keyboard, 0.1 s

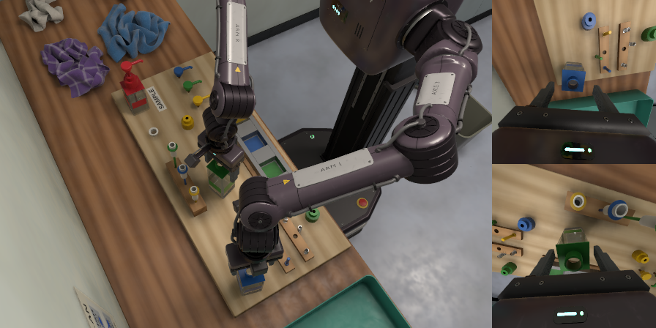R -30 1021 541, 0 100 0, -76 0 65, 76. L 46 985 278, 0 100 0, 96 0 27, 76. Base. Camera 1168, 3 88 48, 100 -3 0

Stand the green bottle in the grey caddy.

R> x23
